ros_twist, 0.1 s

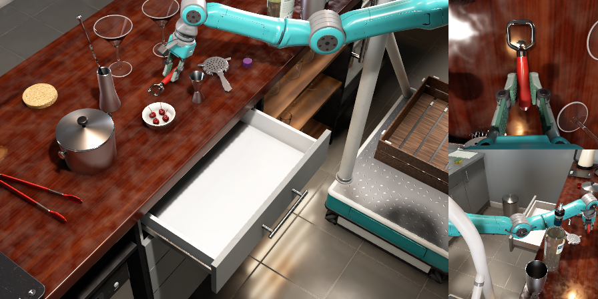R 848 -704 973, 28 -20 -94, 0 -98 21, 20. Camera 1880 252 2187, -54 -39 -75, -59 81 0

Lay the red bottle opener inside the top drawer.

twist: {linear: {x: 0.030, y: 0.014, z: 0.089}, angular: {x: 0.00, y: 0.00, z: 0.00}}
gripper: {position: 0.001}
